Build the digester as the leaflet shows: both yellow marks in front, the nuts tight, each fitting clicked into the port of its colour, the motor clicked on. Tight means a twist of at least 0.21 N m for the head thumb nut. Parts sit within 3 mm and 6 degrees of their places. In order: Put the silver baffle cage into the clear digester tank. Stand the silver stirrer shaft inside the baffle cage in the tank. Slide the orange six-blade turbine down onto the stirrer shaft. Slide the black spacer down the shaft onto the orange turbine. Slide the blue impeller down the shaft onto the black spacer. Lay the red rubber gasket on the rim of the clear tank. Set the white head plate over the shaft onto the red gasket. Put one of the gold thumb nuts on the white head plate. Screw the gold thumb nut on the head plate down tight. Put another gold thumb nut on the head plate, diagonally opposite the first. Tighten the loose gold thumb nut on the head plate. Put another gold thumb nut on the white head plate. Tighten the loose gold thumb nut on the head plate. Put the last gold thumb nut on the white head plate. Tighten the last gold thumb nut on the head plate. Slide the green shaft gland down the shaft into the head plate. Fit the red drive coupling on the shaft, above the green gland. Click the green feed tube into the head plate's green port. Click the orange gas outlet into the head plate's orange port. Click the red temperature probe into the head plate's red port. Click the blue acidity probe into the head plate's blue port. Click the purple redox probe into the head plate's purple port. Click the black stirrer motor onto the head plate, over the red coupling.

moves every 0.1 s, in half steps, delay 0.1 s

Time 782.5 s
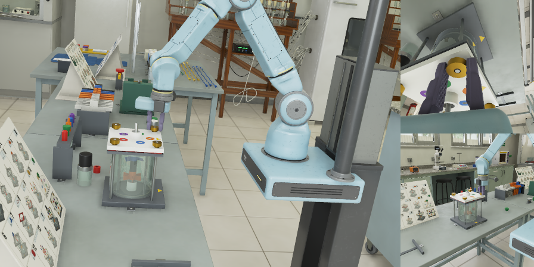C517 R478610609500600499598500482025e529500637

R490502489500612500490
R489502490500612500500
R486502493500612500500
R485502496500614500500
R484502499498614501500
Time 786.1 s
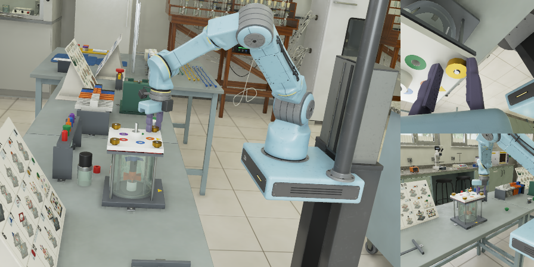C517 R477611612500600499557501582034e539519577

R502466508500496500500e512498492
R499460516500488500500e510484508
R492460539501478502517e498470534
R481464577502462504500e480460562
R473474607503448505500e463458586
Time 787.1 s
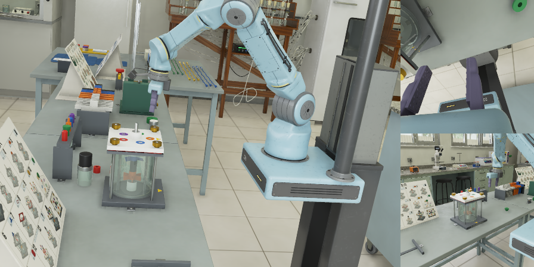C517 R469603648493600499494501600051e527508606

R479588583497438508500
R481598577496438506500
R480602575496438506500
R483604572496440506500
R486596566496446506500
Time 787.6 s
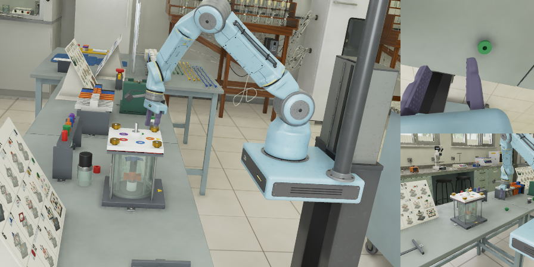C517 R464628670489599491439501579051e509519635

R490572549497460503500
R494542529496476502500
R498518510498488501500
hold
hold
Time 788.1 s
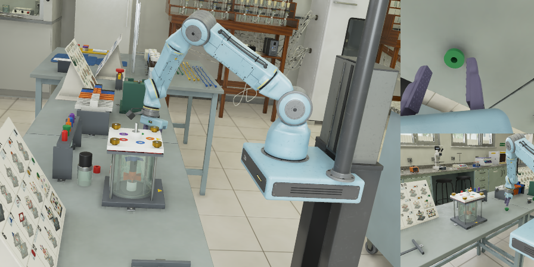C517 R461645682490598484417501556051e502531653

hold
R507510506
R513522509
R512532508
R510538502
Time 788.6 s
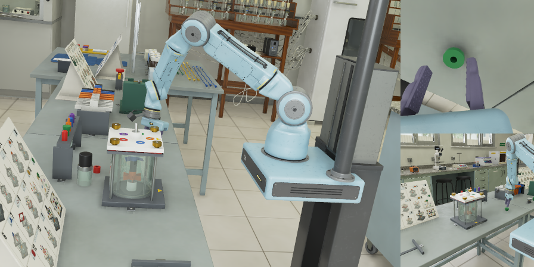C517 R463648683490598485417500556051e501532654

R507532497
R505520496
R503508497
hold
hold
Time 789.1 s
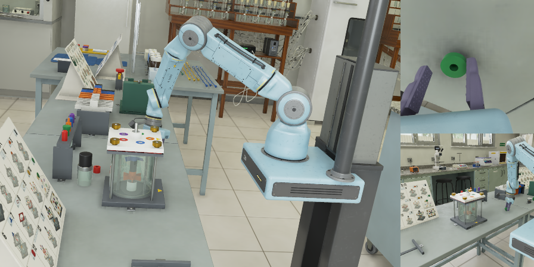C517 R464654682490598485417501556051e500536656

R500500500500500500474
hold
hold
hold
hold
hold
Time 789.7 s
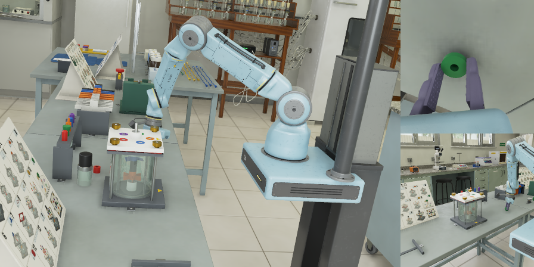C517 R464654682490598485417500556033e500535656

R500498500
R500488500500500500490
R502476499
R502468499
R500464500
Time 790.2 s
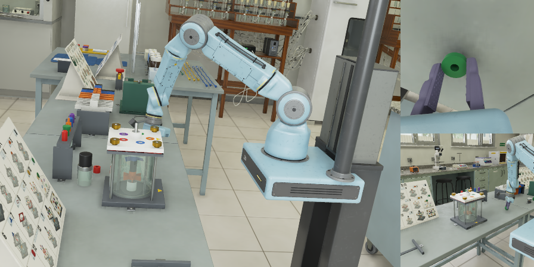C517 R465652682490598485417500556032e501534656

R500478500
hold
R500500500
hold
R499498498
R499488483500498500500
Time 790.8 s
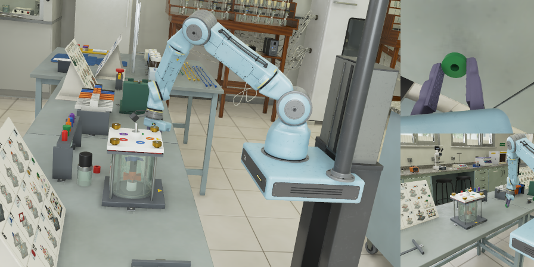C517 R465647682490598485417500556032e502530654

R499474465500492500500
R498454435500486500500
R500436410500480500500
R500426396500478500500
R499424393500476500500
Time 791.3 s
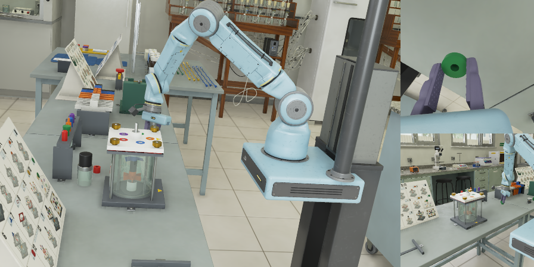C517 R464635666492598484411500545032e507522644

R498424391500476500500
R499424393500476500500
R499422393500476500500
R499424394499476498500
R499426393499476498500
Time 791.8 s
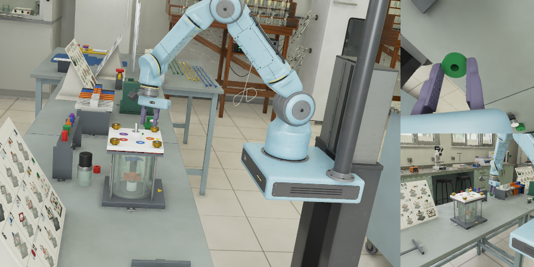C517 R463614636496598483403500524032e521508625

R498424391500476500500
R498428391500476500500
R500432390500476500500
R499446393500474500500
R498460400498476501500
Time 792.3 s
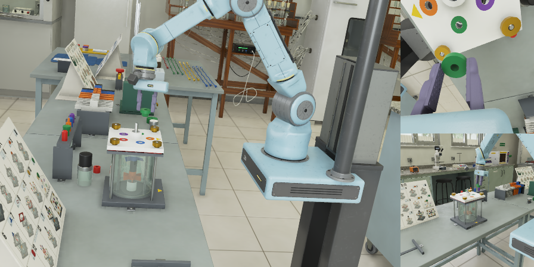C517 R463594606500598482400500501032e533502614

R497492433498482501500
R498514463500490500500
R499516487500496500500
hold
hold
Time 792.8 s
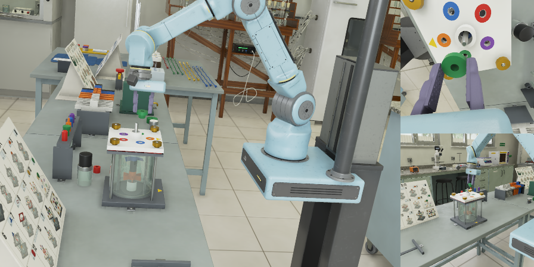C517 R462593593502598482401500489032e533503608

hold
R492504488
R485508478
R485512478
R488514484
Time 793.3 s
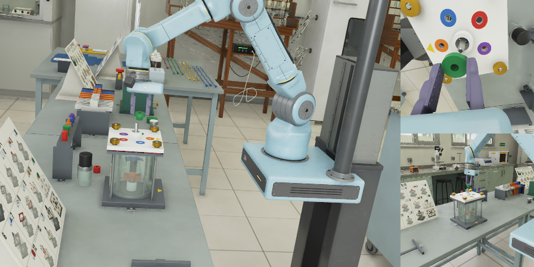C517 R460594590502598482401500489032e532505607

R494516492
R497520497
R500524500
R500530500
R500528500
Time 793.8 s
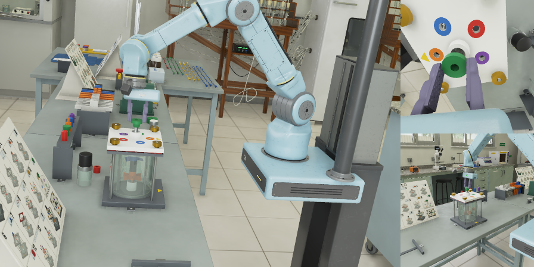C517 R459600588502598482401500489032e529507605

R500522500
R500518500
R500516500
hold
hold
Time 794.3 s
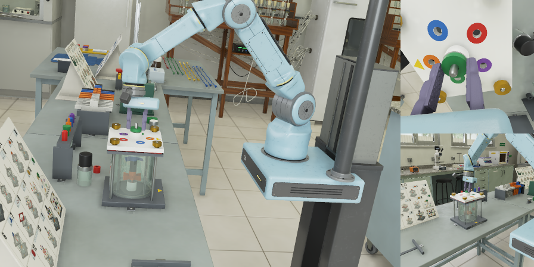C517 R459605588502598482401500489032e527510604

R500500500
hold
R500500500500498500510
hold
hold
hold
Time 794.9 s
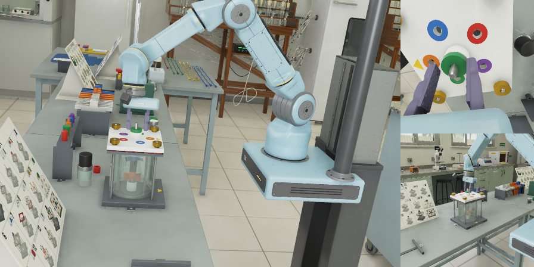C517 R459605588502598482401500488042e526510604

R498498501
R497486499
R496472500
R496458502499502498500
R495452509
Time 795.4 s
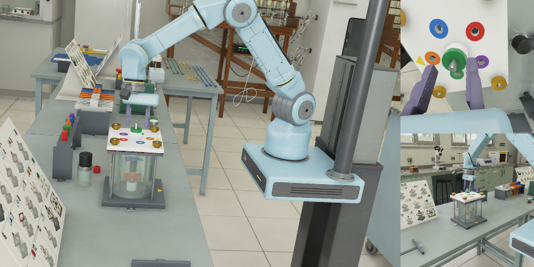C517 R459601588502598482401500488042e527509605

R480472529497504499500
R465500554496508500500
R446524578494512501500
R434532595491514500500
R425540601491514500500
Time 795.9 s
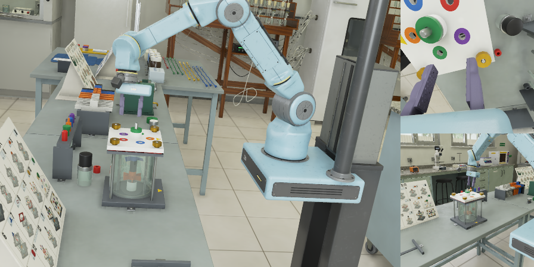C517 R450599602501598478400500496042e523510611

R426548598491514500500
R432560587492514502500
R432578578492516502500
R440598552492514502500
R449614528493512503500
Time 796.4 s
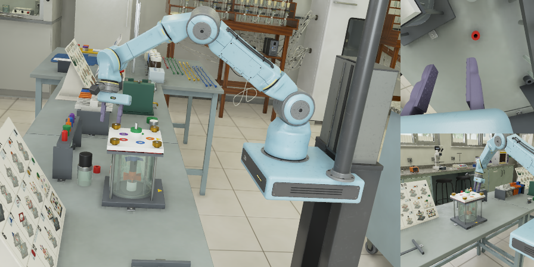C517 R431616627498595470400501510042e505526626

R463618502495510503500
R475616485496508502500
R487588477496504502500
R493554481
R499524489501502502500
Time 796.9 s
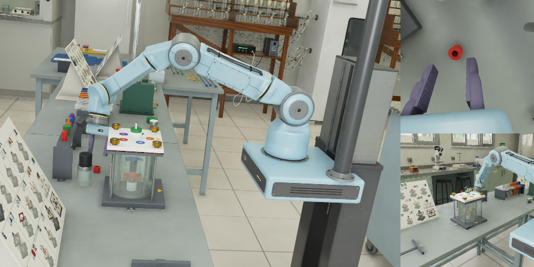C517 R423644626495594466401500516042e493548631

hold
hold
hold
R505516502
R511530504497500499500
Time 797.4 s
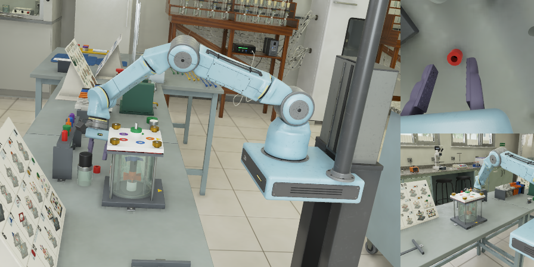C517 R423646625494594466402499517042e492550630

R510540502
R507540497500500500500
R507532492
R507520492
R503508497
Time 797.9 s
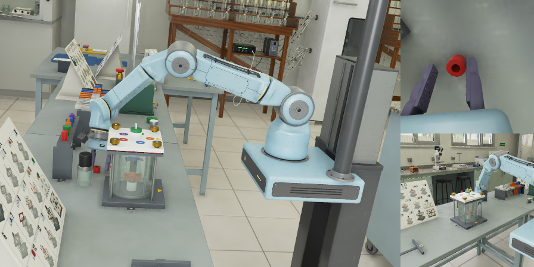C517 R426656624494594465402500517042e490555630

hold
R500500500
R500500500500500500472
R500500500
hold
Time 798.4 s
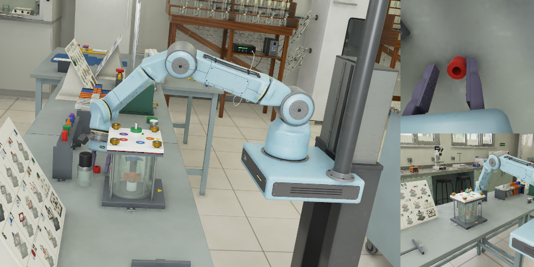C517 R426656624494594465402500517036e490555630

hold
hold
hold
R500498500
R500488500
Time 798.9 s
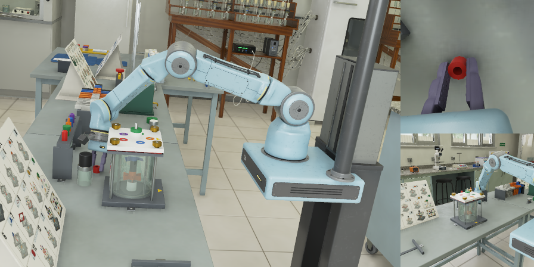C517 R426656624494594465402500517022e490555630

R503474501
R503466501
R500466500
R499478498
R500492500
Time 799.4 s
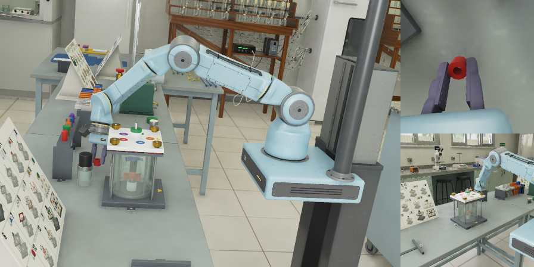C517 R426649624494594465402500517022e492550630

hold
hold
R500480500
R503454497
R510418493
R517390485500502500500
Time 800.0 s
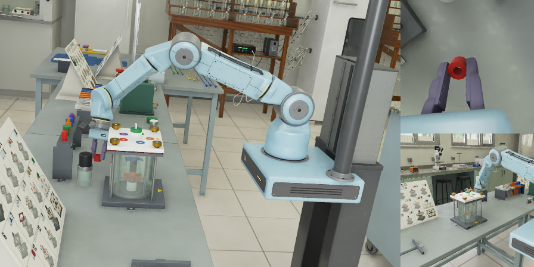C517 R426644624494594465402500517022e493546629

R527374478500504500500
R536376472
R545376464499502498500
R553384458499504498500
R566398447500504500500
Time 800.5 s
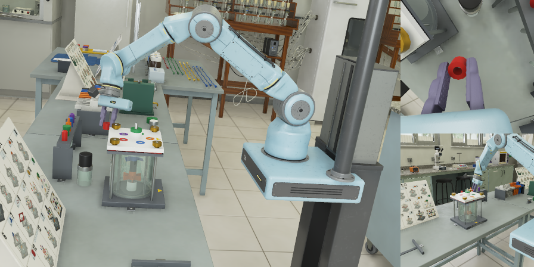C517 R434612618493594465402500520022e508522624

R579420437500504500500
R590452427499504498500
R592482427499504498500
R571502443
R545508464
